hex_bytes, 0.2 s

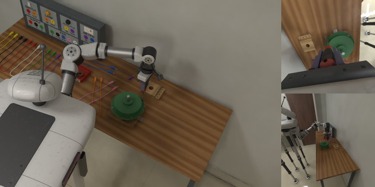R 131 1351 1132, 0 100 0, -49 -1 -87, 32. Base. Camera 1569, 6 78 62, 100 -8 0

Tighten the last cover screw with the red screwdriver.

80480381080580EAAAFD3800800800
